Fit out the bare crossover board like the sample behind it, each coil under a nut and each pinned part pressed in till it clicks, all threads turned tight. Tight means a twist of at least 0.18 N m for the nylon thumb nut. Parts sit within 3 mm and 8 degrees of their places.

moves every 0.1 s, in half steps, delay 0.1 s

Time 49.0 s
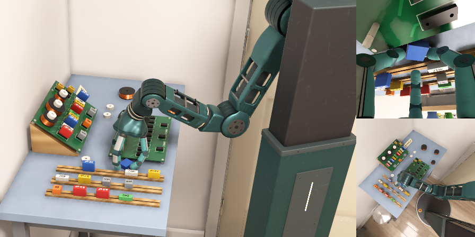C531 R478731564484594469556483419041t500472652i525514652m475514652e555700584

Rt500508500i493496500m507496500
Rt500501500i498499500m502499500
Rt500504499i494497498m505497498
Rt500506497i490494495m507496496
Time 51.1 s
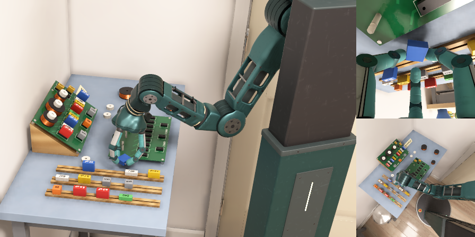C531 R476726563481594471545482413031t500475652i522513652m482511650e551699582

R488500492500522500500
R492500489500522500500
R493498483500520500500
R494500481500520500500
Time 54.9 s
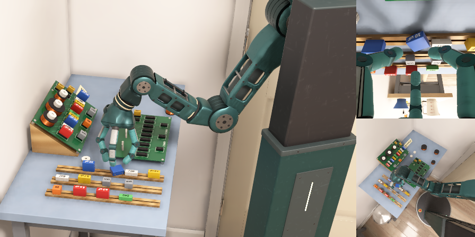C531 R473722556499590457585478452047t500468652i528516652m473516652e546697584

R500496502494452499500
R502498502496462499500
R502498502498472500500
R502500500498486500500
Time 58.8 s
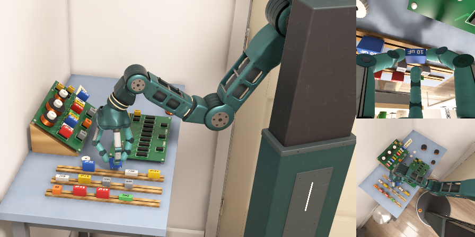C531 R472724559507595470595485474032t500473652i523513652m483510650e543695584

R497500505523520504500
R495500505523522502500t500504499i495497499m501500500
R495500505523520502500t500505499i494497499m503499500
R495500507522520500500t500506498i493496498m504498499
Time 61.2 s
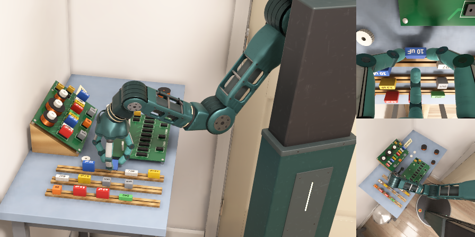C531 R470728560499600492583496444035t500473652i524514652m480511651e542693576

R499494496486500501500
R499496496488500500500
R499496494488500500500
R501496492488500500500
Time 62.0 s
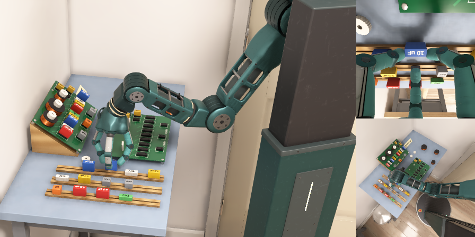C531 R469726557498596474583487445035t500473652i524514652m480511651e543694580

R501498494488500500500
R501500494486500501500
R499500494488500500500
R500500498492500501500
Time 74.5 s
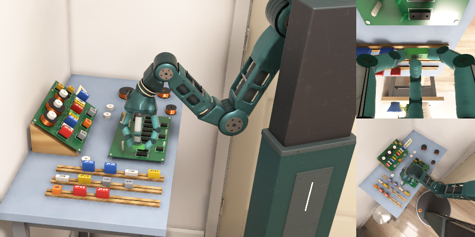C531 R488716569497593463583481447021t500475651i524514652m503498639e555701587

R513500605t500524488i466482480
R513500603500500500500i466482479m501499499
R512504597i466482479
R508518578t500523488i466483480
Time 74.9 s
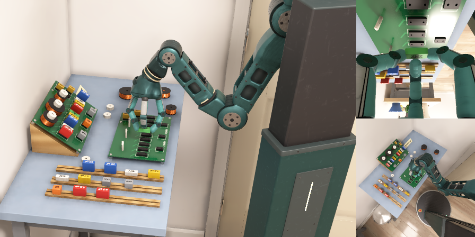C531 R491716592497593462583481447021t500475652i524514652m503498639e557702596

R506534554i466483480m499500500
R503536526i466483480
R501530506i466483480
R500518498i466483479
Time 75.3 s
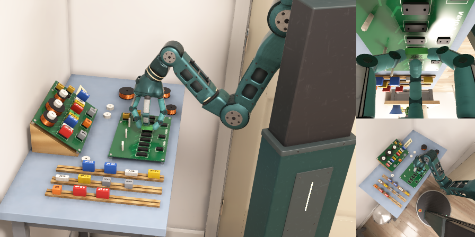C531 R492722602497593462583481447021t500475651i524514652m503498638e561703599

Rt500524488i465483479m501500500
Ri465483479
Ri465483479
Ri465483479
R500500500499500496500i465483479
R498500500501500494500i466483479
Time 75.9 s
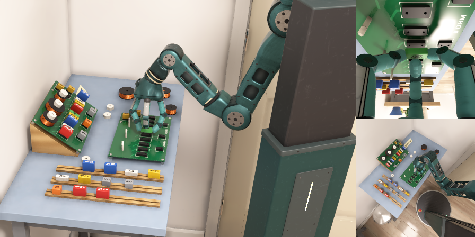C531 R492724602497593463583481447021t500475651i524514652m504498638e562703599

R496500503501500492500t500523488i466483479
R498502502499500494500i466484479m499500500
R498500502499500496500i466484479
Ri465484479
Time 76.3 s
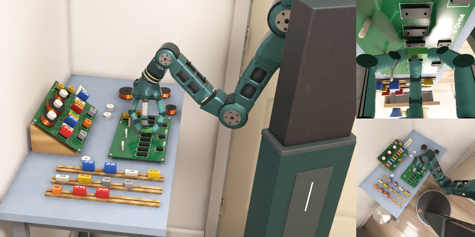C531 R492724602502593462582477447021t500475651i524514652m504498638e559702599

Rt500525488i465483479m501500500
Rt500525487i464483478m501499499
Ri464483478
Ri464483478
R500500498i464483478
Ri464483478
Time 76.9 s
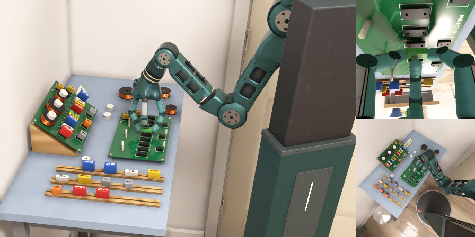C531 R492724602503593462582476447022t500475651i524514652m504498638e559702600

Ri464483478
Ri464483478
Ri464483478
Ri464483478
R502502502i464484478
R502504502i464484478
R502508500i464484478
R500512500i464484478
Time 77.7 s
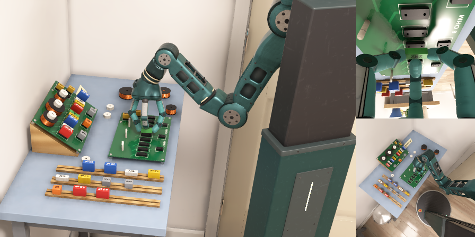C531 R492724602503593462582476447022t500475651i524514652m504498637e559702600

R500516500i464484478
R500520498i463483477
R500526498t501525487i461482476m502499499
R502532498t500527485i462478474m503498497
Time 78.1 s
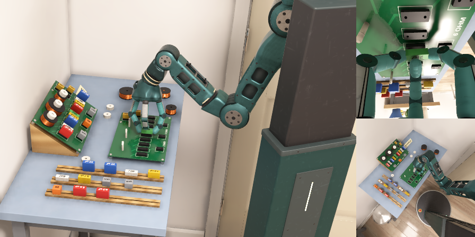C531 R492726602502593463582477447021t500477651i525514652m504498637e560702599

R502534498t500528485i460477473m504498497
R502532498t500528484i460477472
R500522498t500529484i459476471m503498498
R500514498t500529483i458476470
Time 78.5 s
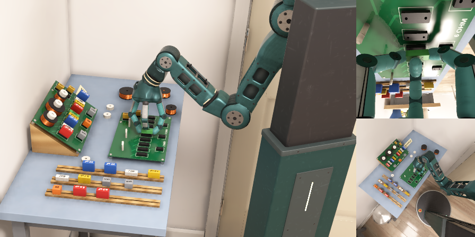C531 R492726602501593463582478447024t500477650i525514651m507496635e560702599

R500508498
R500504500
R500504500
Rt500529484i458476470m499500501
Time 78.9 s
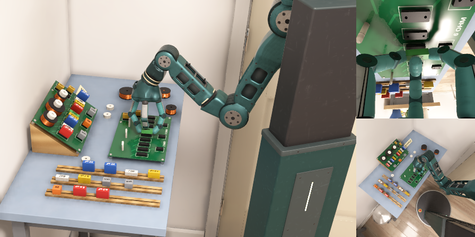C531 R492726602502593463581477447025t500477650i525514651m509495633e559702599

hold
Ri459476471
R500504500t500528484i460477472m498501501
R500500500
R500494500t500527485i461477473m498501501
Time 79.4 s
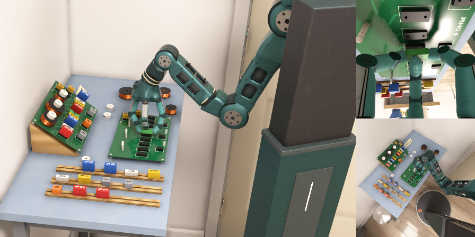C531 R492726602502593463582477447025t500477650i525514651m508495634e560702599

R500490500
R498488500
R500492500t500529484i460477472m501499499
R500494500
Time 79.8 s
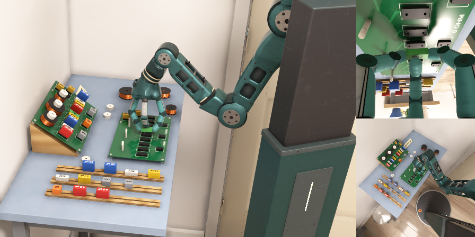C531 R492724602502593462582476447024t500477650i525514651m507496635e559702600

hold
hold
hold
R500506500t500528485i460477473m499500501
R500512500
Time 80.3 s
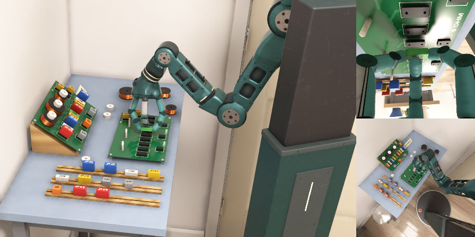C531 R492723602503593462582476447024t500477650i525514651m508495634e558702600

R500514500
R500514500i461477474
R502516500
R502522500t500527485i462478475m499501501
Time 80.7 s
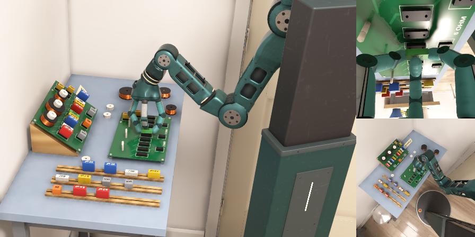C531 R492725602502593462582476447024t500476650i525514652m507496635e559702599

R502528498i463478475
R502532498
R502528500i462478474
R502526500t500528484i460477472m502499498
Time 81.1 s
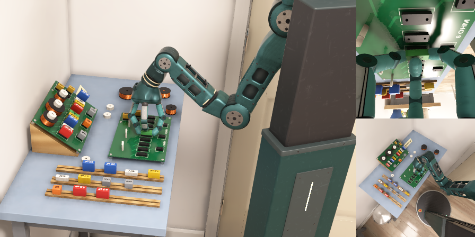C531 R492727602501593463581478447023t500477650i525514651m507496636e561703599

R500516500t500530484i459476471m503498497
R500506500t500530483i459476470
R500500500
R500496500m501500500
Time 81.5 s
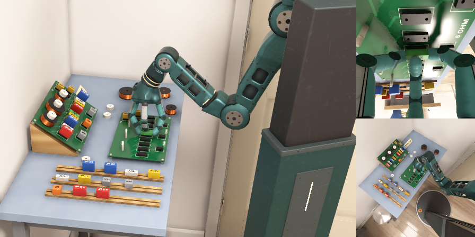C531 R492727602502593463581477446025t500476650i525514651m509495634e560703599

hold
hold
Rt500524488i467481479
R498500502t500509497i487493495
Rt500499500i500500501
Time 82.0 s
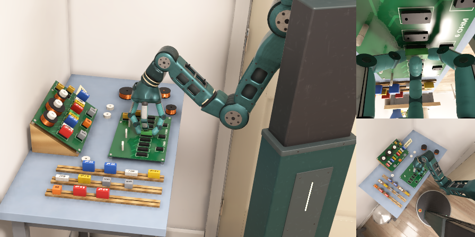C531 R492727602502593462581476447026t500476650i525514652m509495634e560703599

Rt500499500i501500500m499501500
Rt500499499i501501499m498501500
R500500502t500499500i501501499m497502501
Rt500494501i504502500m487507508
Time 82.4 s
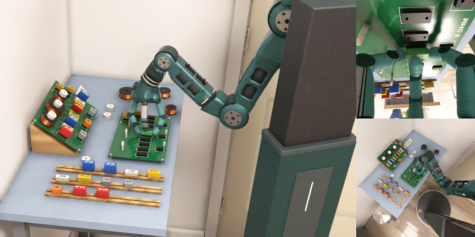C531 R492727602503593462581476447029t500474650i527516652m508495633e560702599

R500496500t500491501i504502500m476514514
R500480500t500492501i504502500m472516515
R500462498t500498501i500500501m477513511
R501448486t500502501i498499500m486508506
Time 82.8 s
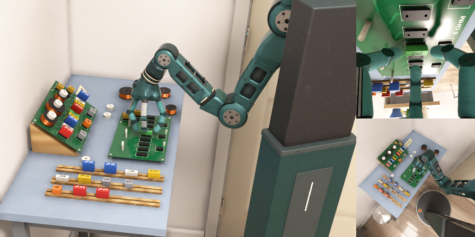C531 R492724602502593462582476447043t500465652i531518652m484509648e559702600

R506446466t500503501i496498500m492505503
R512468435500500502500
R517494405
R520508390500500502500m498501500
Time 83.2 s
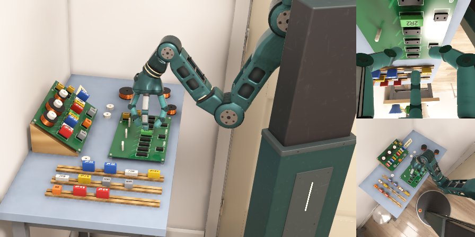C531 R493715592501593463582478447047t500468653i528516652m474515652e555701598

R520510388499500504500
R518512391499500504500
R517512395499500504500
R517510403
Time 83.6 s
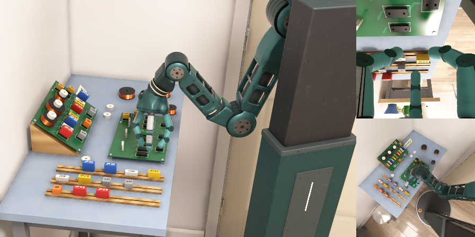C531 R497718568499593463582480447047t500468653i528516652m472516652e561703589

R515508416498500502500
R509508441
R506510466
R503508485
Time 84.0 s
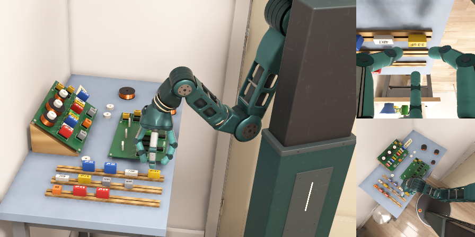C531 R500720552497593463582481447048t500468653i528516652m472516652e564703584

hold
hold
hold
R500514500
R500528500
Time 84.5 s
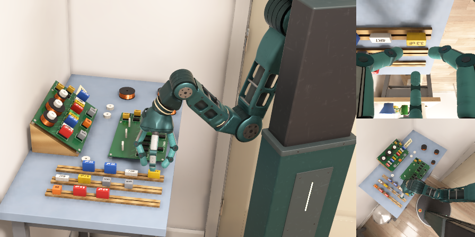C531 R500720551497593463582481447048t500468653i528516652m472516652e564704584

R502532502
R502528502
R502518500
hold
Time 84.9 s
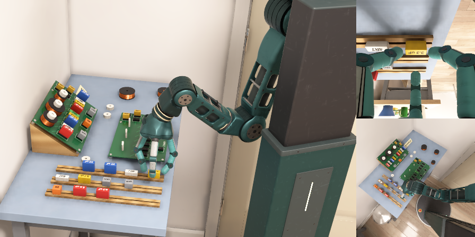C531 R500726551498593462582481447048t500468653i528516652m472516652e568704585

R500500500
Rt500503500i498499500m502499500
Rt500509500i493496500m507496500
Rt500504500i498499500m502499500
Rt500510496i488493495m512493495
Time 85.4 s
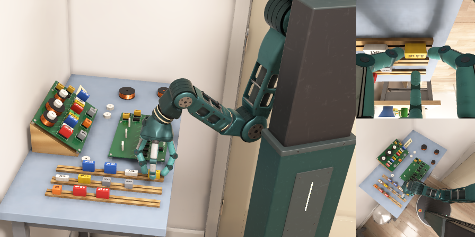C531 R500727551497593462582481447042t500471653i526515652m474515652e568705585

Rt500522489i472484484m526485485
Rt500533481i460477471m537479472
Rt500532481i460477470m529483477
R500500502t500534480i460477469m514492490
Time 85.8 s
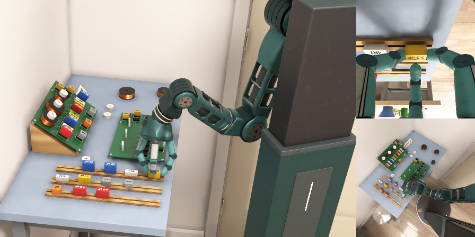C531 R500727551497593463582481447018t500475651i522513651m499501639e568705585

Rt500533481m499500506
R500498500m495503510
R500496500i460477470m496502506
R500492500t500531482i462478473m499501501
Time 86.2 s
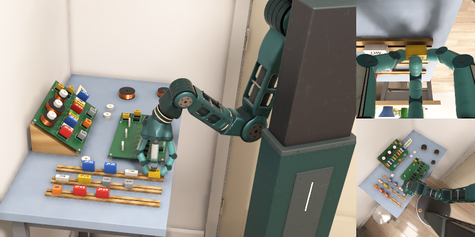C531 R500727551497593462582481447024t500476652i522513651m510494634e568705585

R500488500t500527485i466481478m497502501
R500488500t500523489i471483483m493504505
R500490500t500521490i474485486m490506507
Rt500520491i475486487
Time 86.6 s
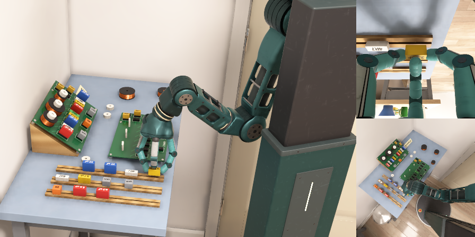C531 R500725551497593462583481447022t500475652i522513651m506497637e567704585

Rt500522489i474485485m497502501
Rt500526487i469482481m505497496
Rt500528485i466481478m509495493
R500496500t500530483i463479475m510494492
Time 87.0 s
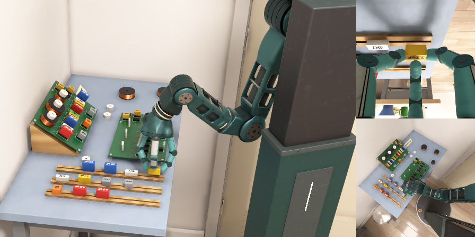C531 R500724551497593462582481447017t500475652i522513651m500500641e567704585

R500482500i464479475m505497496
R499466504t500529484i464480476m500500501
R495454519t500528485i465480477m497502503
R491452540
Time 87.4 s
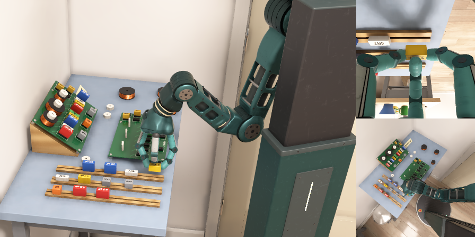C531 R500721551497593462582481447023t500476652i523513651m508495635e565704584

R486468570t500527486i466481478
R481488593
R479498606
R479500608
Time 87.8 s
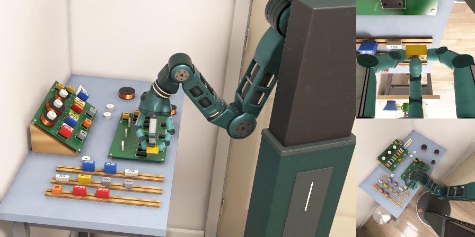C531 R498714565497593462582481447021t500476652i523513651m506497637e560703587

R479500606
R480504599
R484518580
R490532555
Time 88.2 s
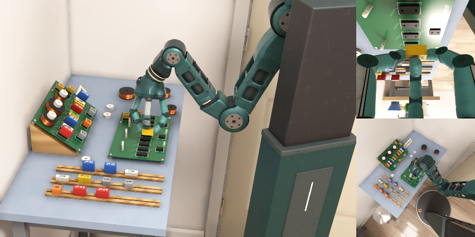C531 R493714588498592462583480447021t500476652i523513651m506497637e558702595

R495538527
R499532508502500502500
R500518500
R500506498
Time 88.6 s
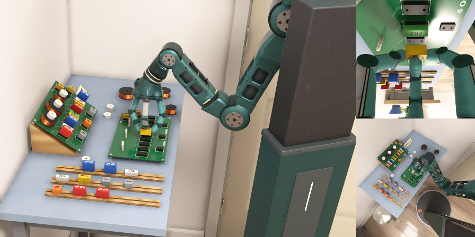C531 R492721596497593462583481447021t500476652i523513651m506497637e561703597

hold
hold
hold
R502502498
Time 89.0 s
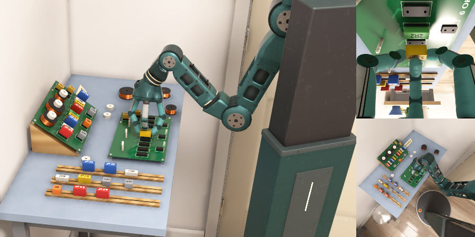C531 R492722595497593463583481447021t500476652i523513651m506497637e561703597

hold
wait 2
R500502502
hold
R500508500
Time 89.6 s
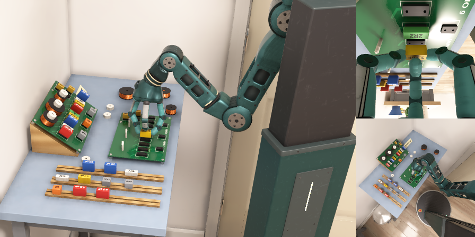C531 R492722595497593463583481447021t500476652i523513651m506497637e562703597

R500512500
R502516500
R502520500
R502528500
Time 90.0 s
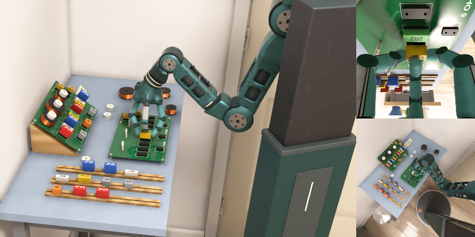C531 R492724595496593463583482447021t500476652i523513651m506497637e563703597

R502534498
R502532498
R502526500t500528485i465480477m501499499
R502516500t500529484i464479476m502499498
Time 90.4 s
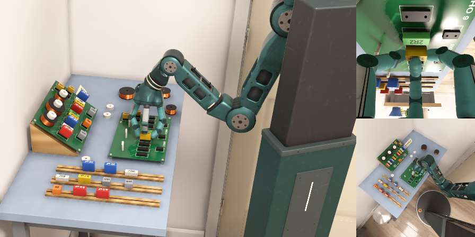C531 R492725595495593463583483447021t500476651i522513651m506497637e564704596

R500506500
R500500500
R500496500
hold
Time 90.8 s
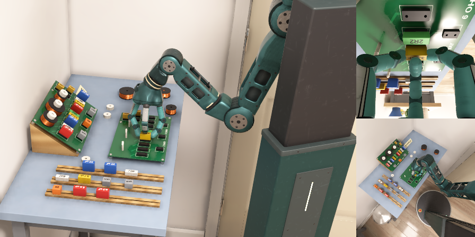C531 R492725595497593463583482447022t500476651i522513651m507496636e563704597

hold
Rt500522489i471484483m500500501
R500500500t500508497i489494496m500500501
Rt500499500i500500501m499500500
Rt500499500i501500500m499501500
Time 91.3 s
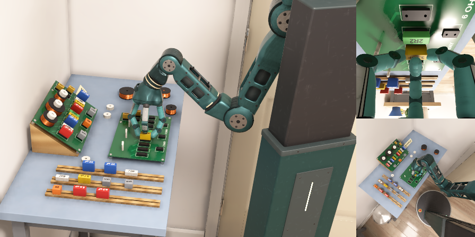C531 R492725595497593463583481447024t500475652i523513652m507496636e563703597

R500500500t500499500i501501500m498501500
Rt500499499i501501499m497502500
R500498502t500495500i505503500m489506506
R500496502t500493500i506503500m477513512
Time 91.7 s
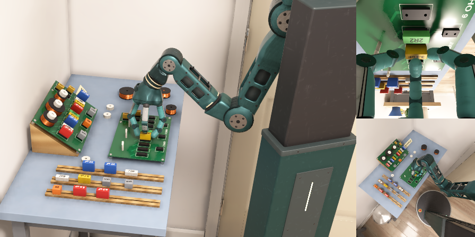C531 R492725595497593463583481447025t500472652i525515652m505497636e563703597

R500484500m475515513
R500470498t500498500i502501500m479512510
R497458486m485508506
R494456469i498499500m491505503
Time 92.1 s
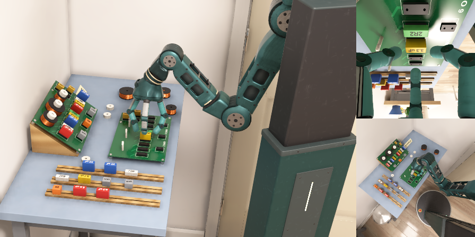C531 R492720595497593463583482447046t500466652i530517652m479512650e561703597

R489476439498500500500
R486498415496500499500m497502501
R486510403496500499500t500500501
R484510403496500501500
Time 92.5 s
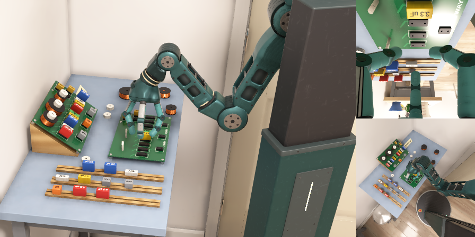C531 R489716581497592462583480447049t500467652i529517652m472516652e557702594

R484510403496500501500
R485510407496500501500
R489510419496500501500
R490510433496500501500
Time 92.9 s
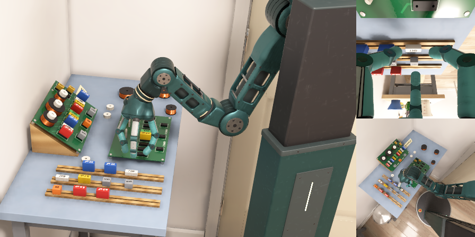C531 R486718560497591459583479448050t500466653i528516652m472516653e555701586

R494516458
R497520482
R499514496
hold
